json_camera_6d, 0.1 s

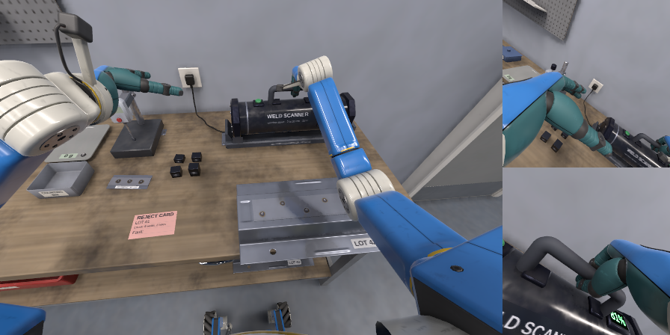R 159 -276 734, 3 32 95, 5 -95 32, 0, tips 14 39 124, 21 46 124, 5 42 122. L -182 -164 394, 63 -25 74, 76 43 -50, 96, tips 15 12 123, 21 -106 124, 4 -106 125. Base. Head -6 48. Camera 1457, 0 -66 -75
{"right": {"position": [0.159, -0.276, 0.734], "rotation": [-0.998, -0.037, 0.041, 0.048, -0.946, 0.322], "gripper": 0.000, "thumb": [0.014, 0.039, 0.124], "index": [0.021, 0.046, 0.124], "middle": [0.005, 0.042, 0.122]}, "left": {"position": [-0.182, -0.164, 0.394], "rotation": [0.192, -0.870, -0.454, 0.756, 0.427, -0.497], "gripper": 0.096, "thumb": [0.015, 0.012, 0.123], "index": [0.021, -0.106, 0.124], "middle": [0.004, -0.106, 0.125]}, "base": [0.000, 0.000, 0.000], "head": [-0.104, 0.838]}

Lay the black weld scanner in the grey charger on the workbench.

{"right": {"position": [0.157, -0.274, 0.732], "rotation": [-0.998, -0.037, 0.041, 0.048, -0.948, 0.314], "gripper": 0.000, "thumb": [0.015, 0.047, 0.122], "index": [0.020, 0.041, 0.122], "middle": [0.005, 0.041, 0.122]}, "left": {"position": [-0.183, -0.162, 0.391], "rotation": [0.191, -0.869, -0.457, 0.756, 0.427, -0.496], "gripper": 0.096, "thumb": [0.015, 0.012, 0.123], "index": [0.021, -0.106, 0.124], "middle": [0.004, -0.106, 0.125]}, "base": [0.000, 0.000, 0.000], "head": [-0.105, 0.837]}
